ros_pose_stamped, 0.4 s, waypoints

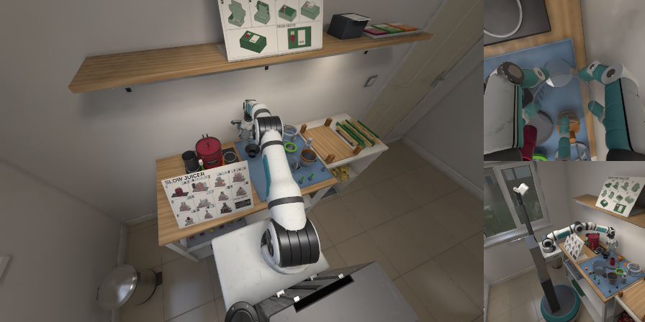R 812 -162 127, 17 2 -99, 40 -92 5, 77, tips 0 -47 146, 44 -15 146, 27 38 146, -27 38 146, -45 -15 146. Base. Head -20 52. Camera 15 160 912, 58 -21 -79, -34 -94 0
pose: {position: {x: 0.8120, y: -0.1619, z: 0.1268}, orientation: {x: 0.975, y: 0.206, z: 0.085, w: 0.010}}
gripper: {position: 0.0774}
thumb: {thumb_x: 0.0000, thumb_y: -0.0467, thumb_z: 0.1459}
index: {index_x: 0.0442, index_y: -0.0149, index_z: 0.1459}
middle: {middle_x: 0.0273, middle_y: 0.0378, middle_z: 0.1458}
ring: {ring_x: -0.0274, ring_y: 0.0380, ring_z: 0.1460}
little: {little_x: -0.0452, little_y: -0.0145, little_z: 0.1458}
base: {forward: 0.0000, left: 0.0000, turn_left: 0.000}
head: {pan: -0.349, tilt: 0.907}

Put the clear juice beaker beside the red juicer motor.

pose: {position: {x: 0.8077, y: -0.1444, z: 0.1518}, orientation: {x: 0.960, y: 0.260, z: 0.104, w: 0.012}}
gripper: {position: 0.0624}
thumb: {thumb_x: 0.0000, thumb_y: -0.0302, thumb_z: 0.1414}
index: {index_x: 0.0207, index_y: -0.0059, index_z: 0.1384}
middle: {middle_x: 0.0122, middle_y: 0.0174, middle_z: 0.1384}
ring: {ring_x: -0.0126, ring_y: 0.0170, ring_z: 0.1385}
little: {little_x: -0.0208, little_y: -0.0071, little_z: 0.1383}
base: {forward: -0.0001, left: -0.0001, turn_left: 0.000}
